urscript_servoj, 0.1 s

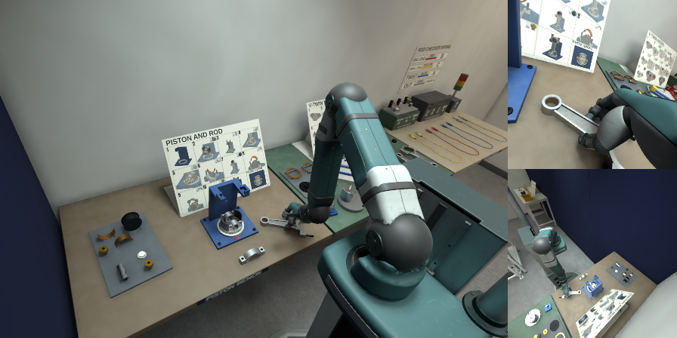R joints 109 59 131 -50 23, -50 -395 17, 19 -15 -97, -60 -80 0, 24, tips 15 27 124, 24 66 125, 6 67 125. Torso joints 796. Base. Camera 529 139 856, -47 -64 -61, -85 52 10
servoj([1.9077, 1.0375, 2.2949, -0.8780, 0.3929])
rq_move(191)
set_thumb([0.015, 0.027, 0.124])
set_index([0.024, 0.066, 0.125])
set_middle([0.006, 0.067, 0.125])
set_torso([0.796])
set_base([0.000, 0.000, 0.0000])

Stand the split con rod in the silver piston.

servoj([1.9074, 1.0110, 2.3120, -0.8695, 0.3931])
rq_move(230)
set_thumb([0.019, 0.057, 0.113])
set_index([0.022, 0.050, 0.120])
set_middle([0.005, 0.052, 0.119])
